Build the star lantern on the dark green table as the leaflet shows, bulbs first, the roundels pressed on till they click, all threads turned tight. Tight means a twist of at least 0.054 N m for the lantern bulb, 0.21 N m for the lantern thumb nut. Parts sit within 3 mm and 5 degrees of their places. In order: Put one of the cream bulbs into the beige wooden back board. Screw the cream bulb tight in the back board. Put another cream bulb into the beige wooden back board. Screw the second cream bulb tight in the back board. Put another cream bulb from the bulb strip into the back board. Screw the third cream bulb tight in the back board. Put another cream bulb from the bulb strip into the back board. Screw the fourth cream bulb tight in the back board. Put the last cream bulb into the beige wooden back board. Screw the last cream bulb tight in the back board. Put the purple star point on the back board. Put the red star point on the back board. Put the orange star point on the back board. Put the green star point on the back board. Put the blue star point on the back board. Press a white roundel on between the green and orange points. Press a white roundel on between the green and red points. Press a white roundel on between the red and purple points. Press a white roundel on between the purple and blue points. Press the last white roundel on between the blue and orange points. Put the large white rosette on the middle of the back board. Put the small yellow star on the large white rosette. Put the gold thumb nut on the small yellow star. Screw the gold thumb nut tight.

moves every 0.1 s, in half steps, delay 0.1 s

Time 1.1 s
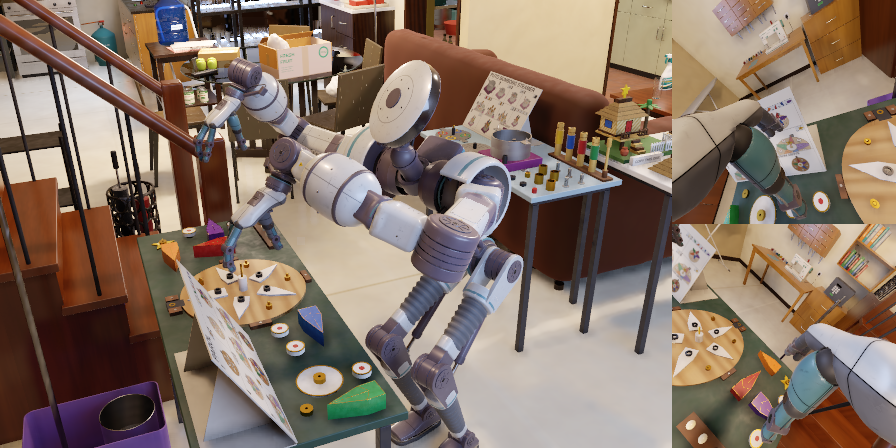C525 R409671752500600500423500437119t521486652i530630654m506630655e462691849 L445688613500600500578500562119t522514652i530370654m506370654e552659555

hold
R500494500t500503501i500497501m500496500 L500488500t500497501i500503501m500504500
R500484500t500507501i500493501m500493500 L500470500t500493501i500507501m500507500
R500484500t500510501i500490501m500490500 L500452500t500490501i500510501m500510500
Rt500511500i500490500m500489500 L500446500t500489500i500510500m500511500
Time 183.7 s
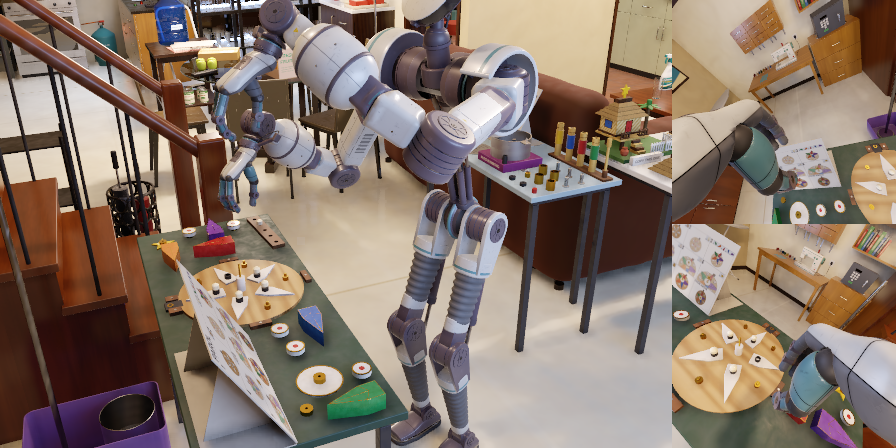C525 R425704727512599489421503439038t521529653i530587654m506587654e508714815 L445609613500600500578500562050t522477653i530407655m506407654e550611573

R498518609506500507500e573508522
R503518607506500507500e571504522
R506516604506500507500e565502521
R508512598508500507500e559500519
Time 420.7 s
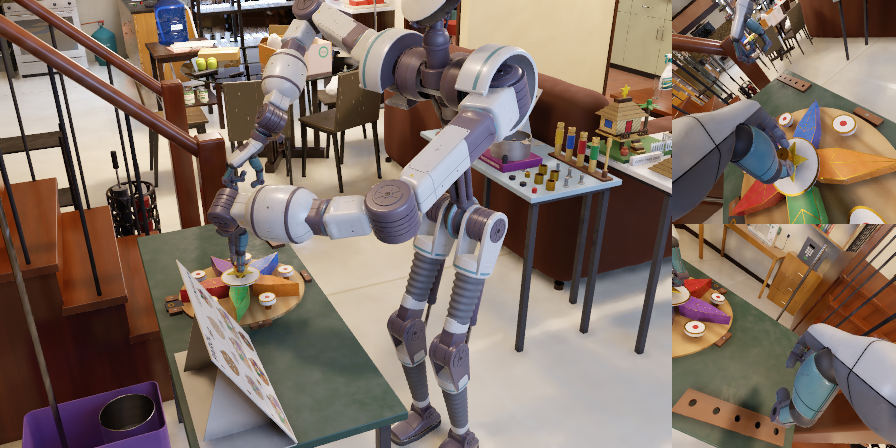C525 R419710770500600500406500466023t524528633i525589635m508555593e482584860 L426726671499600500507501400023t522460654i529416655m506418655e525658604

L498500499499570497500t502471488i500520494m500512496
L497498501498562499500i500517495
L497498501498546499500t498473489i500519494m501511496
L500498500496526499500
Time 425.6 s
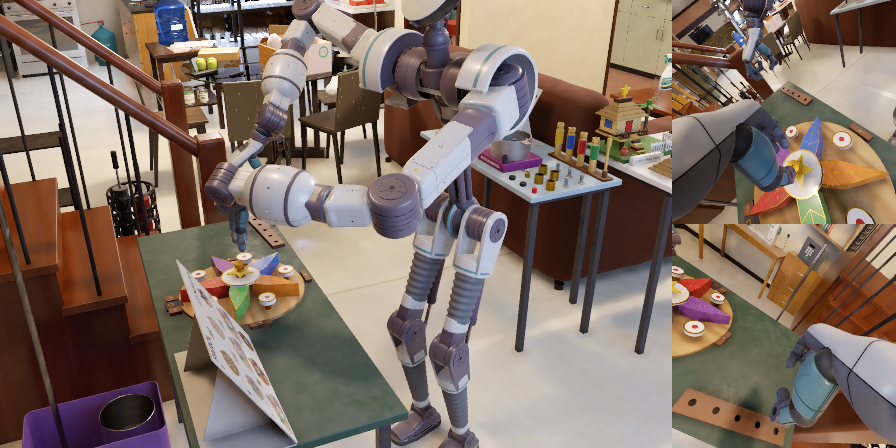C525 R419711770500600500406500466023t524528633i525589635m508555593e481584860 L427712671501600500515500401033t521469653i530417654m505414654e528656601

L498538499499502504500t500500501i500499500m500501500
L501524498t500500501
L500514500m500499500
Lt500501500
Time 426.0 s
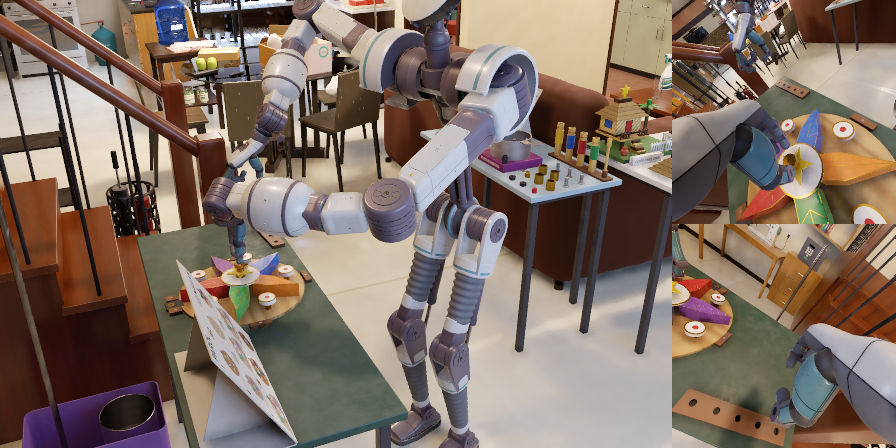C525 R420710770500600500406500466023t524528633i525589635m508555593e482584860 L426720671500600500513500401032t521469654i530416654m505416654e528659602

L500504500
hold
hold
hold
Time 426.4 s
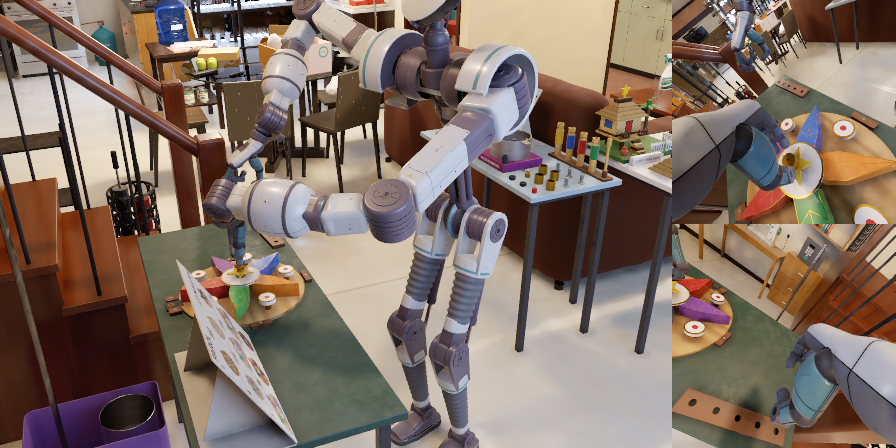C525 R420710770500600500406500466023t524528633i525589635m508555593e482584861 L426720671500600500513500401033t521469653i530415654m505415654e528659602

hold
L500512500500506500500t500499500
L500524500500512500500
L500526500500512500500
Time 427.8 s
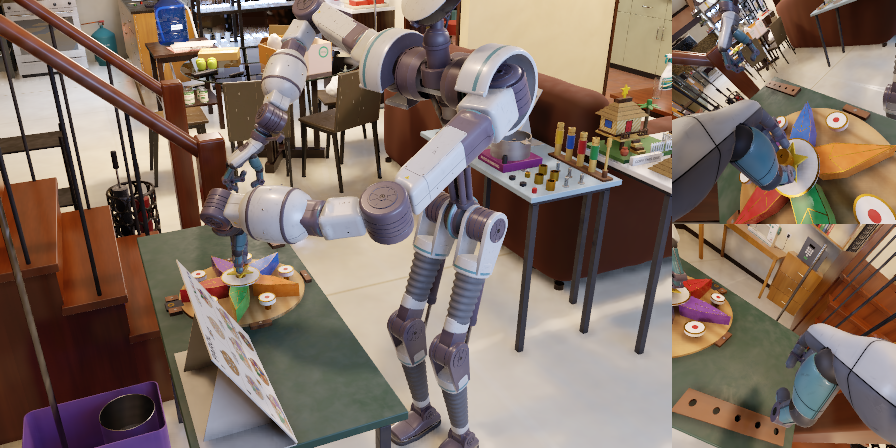C525 R420710770500600500406500466023t524528633i525589635m508555593e482584861 L426726671500600500504500400033t521468653i530415654m505415654e526662606

L500500500500502500500i500504500
Lt500495500i500504500m500501500
Lt500495500i500504500m500499500
L501500498500502500500t500500499i499500500m500501500
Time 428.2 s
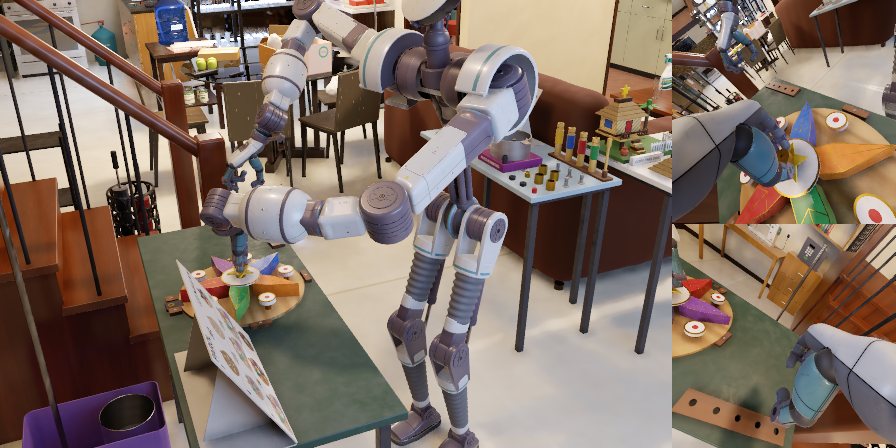C525 R420710770500600500406500466023t524528633i525589635m508555593e482584861 L426726671500600500503500400023t522462654i530420655m505419655e526661606

Lt501490497i499506498m501505499
L500500500500506500500t502479493i499514495m501509497
L498500499500512500500t502475492i500517495m501509497
L498500499500520500500t501481494i500513496m500507497
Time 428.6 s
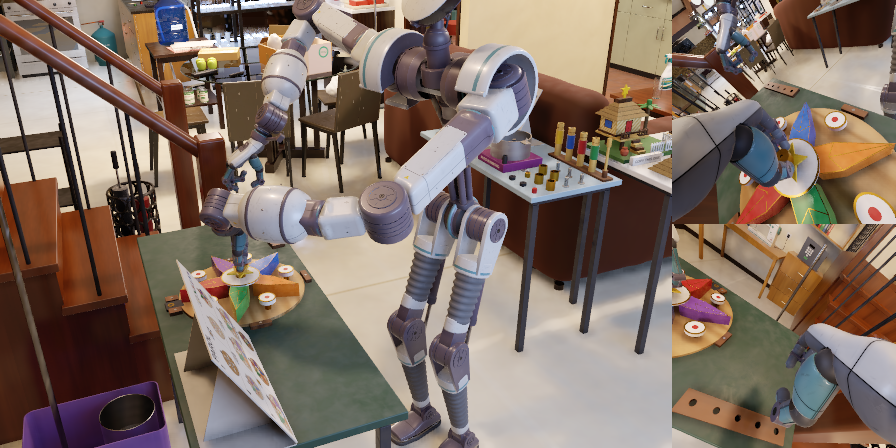C525 R420710770500600500406500466023t524528633i525589635m508555593e482584861 L426726671500600500499500400019t522460653i529421654m506419655e525661607

L498500499500530500500m500508497
L500500500500532500500t500479493i500515495m500509497
L500498500498522499500t499477491i500518494m501509497e478484517
Lt498474490i500519494m501509497
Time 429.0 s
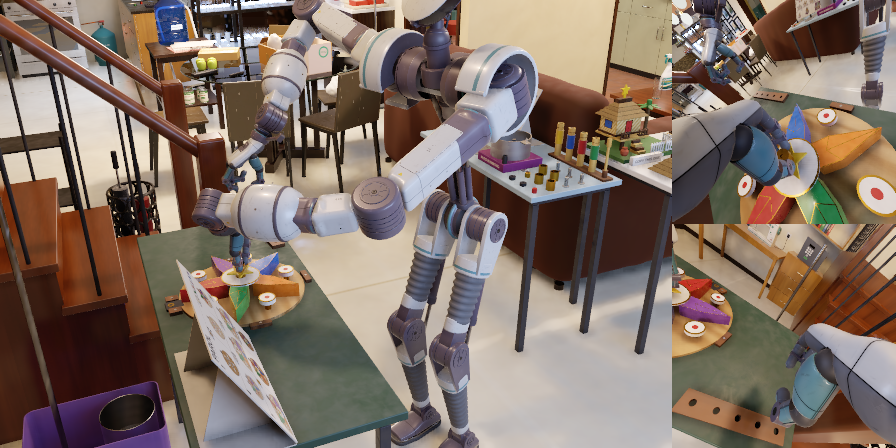C525 R420710770500600500406500466023t524528633i525589635m508555593e482584860 L426726671499600501480500402018t525459653i530421654m505421654e520659611

hold
Li499519493
L500500500500504500500t497474490
L500500500500514500500
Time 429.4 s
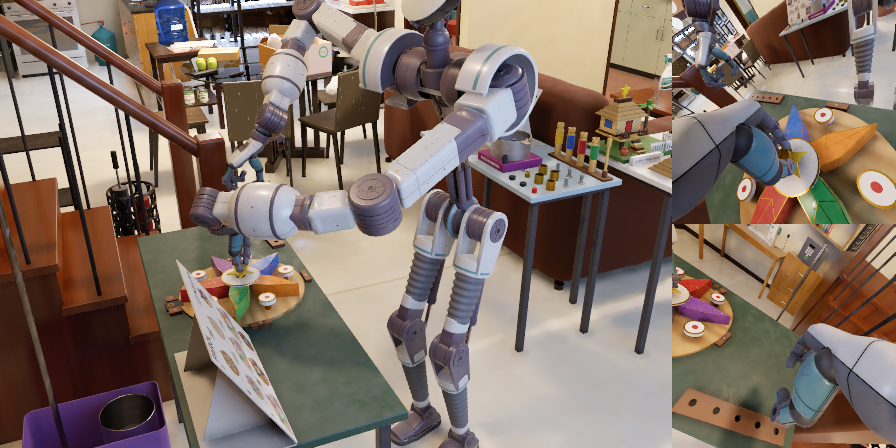C525 R420710770500600500406500466023t524528633i525589635m508555593e482584861 L426726671500600500478500402017t525458653i530421654m505421654e520659612

L500498500500526500500
L498500499500528500500
L498500499500524500500t494474490
L498498499498514499500
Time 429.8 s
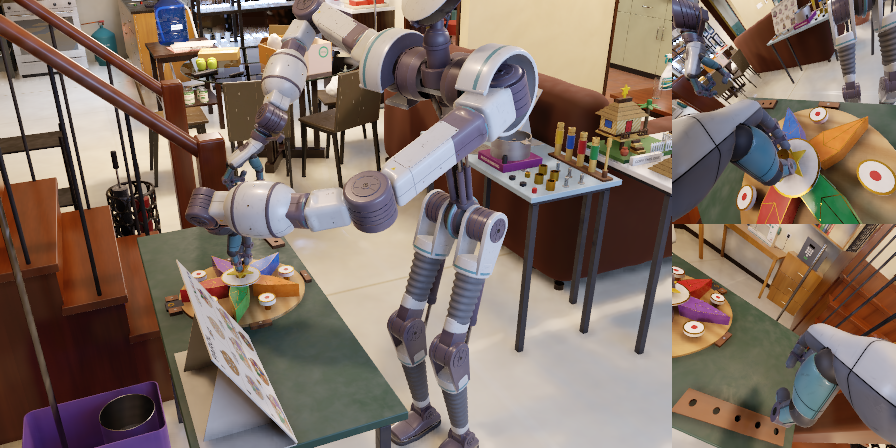C525 R420710770500600500406500466023t524528633i525589635m508555593e482584860 L426726671500600501463500407016t527458653i530420654m505422654e516658616

L500498500498506499500
hold
Lt492475490
L497500501500504500500
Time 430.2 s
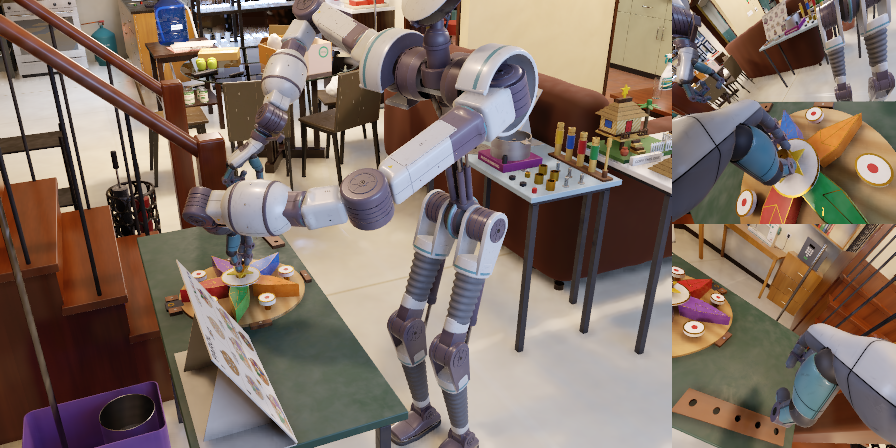C525 R420710770500600500406500466023t524528633i525589635m508555593e482584860 L426726671500600500460500409016t527458652i531421654m505422654e515657617

L497498501500512500500
L497498501500522500500t491476490i499518494m502509496
L497498501500522500500
L497498501498516499500
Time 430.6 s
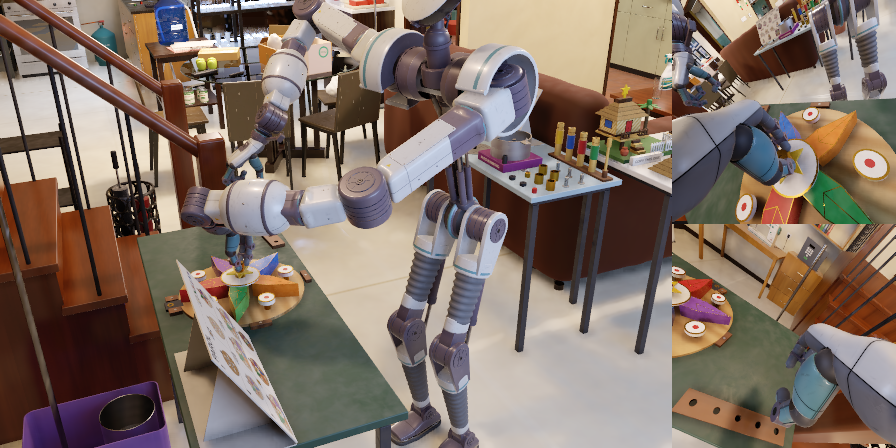C525 R420710770500600500406500466023t524528633i525589635m508555593e482584861 L426726671500600500451500413015t526457652i531424653m505421654e513656620

L499498502498510499500t490476490i499514495
L499498502
hold
hold
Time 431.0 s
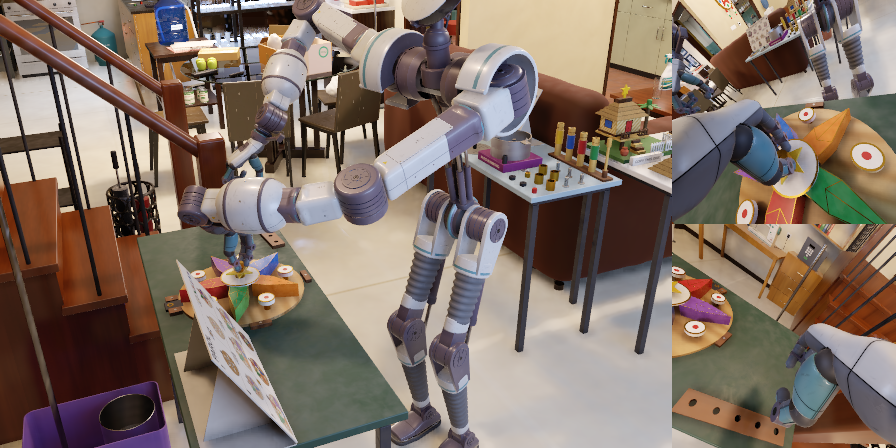C525 R420710770500600500406500466023t524528633i525589635m508555593e482584861 L425726670500600500447500415014t527457652i531424653m505420654e512656621

Lt494488496i499507498m501506498
Lt501500500i500501500m500501500
Lt500501500i500499500m500499500
hold
L500500500t498500500i500499500m500499500
Lt498500500i500499500m500499500
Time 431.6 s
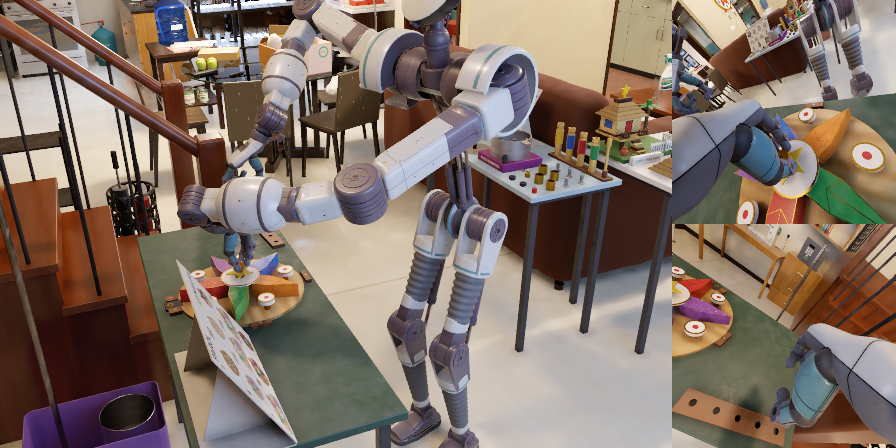C525 R420710770500600500406500466023t524528633i525589635m508555593e482584861 L425726671500600500446500416019t528460653i531422654m505419655e512656622

Lt497505500i500495500m500495500
L500498500t495513500i499488501m501490500
L500486500t493519500i499485501m501488500e498486493
L500470500500498500500t495517500i499486501m501489500e498472482
L506448496500490500500t498512500i499489500m500491500e510470463
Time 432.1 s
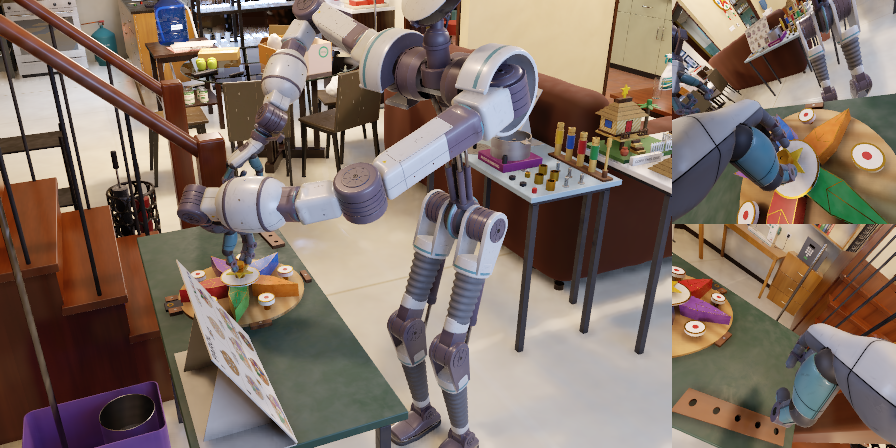C525 R420710770500600500406500466023t524528633i525589635m508555593e482584861 L425724671500600500446500416045t523474653i530409655m506408655e511653620

L517434490500478500500m500495500e530478441
L541426473500460500500i500498500m500498500e564486403
L566428459502448501500
L590442447503440499500e631536380
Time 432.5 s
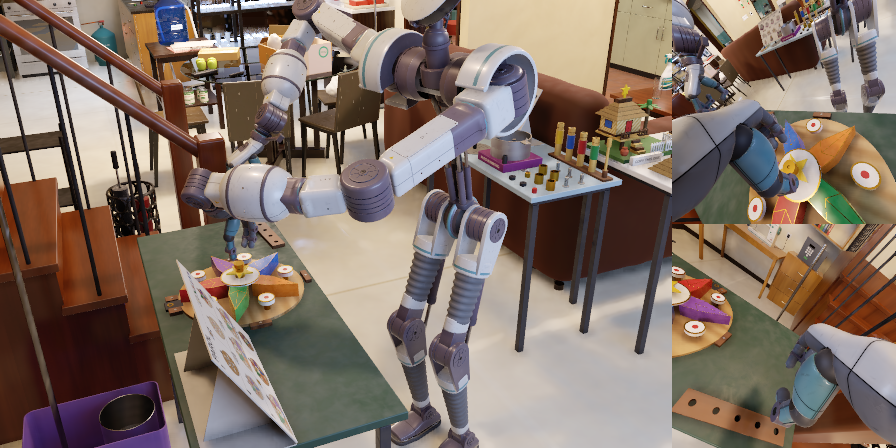C525 R419711770500600500406500466023t524528633i525589635m508555593e482584861 L431710668500600498465498406061t522482653i530401655m506401655e524649601

L601456441503434499500e651554392
L596468443503440499500
L582472451502452501500
L559482465503468499500
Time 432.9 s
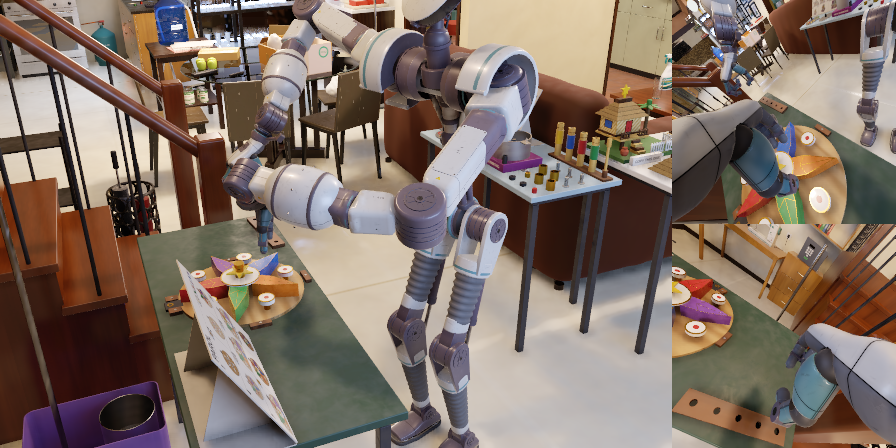C525 R420710770500600500406500466023t524528633i525589635m508555593e482584861 L451701656500600499509499400060t522483653i530402655m506401655e552656581

L539492479503482499500
L522496489503490499500
L510496491
L504498495501498498500
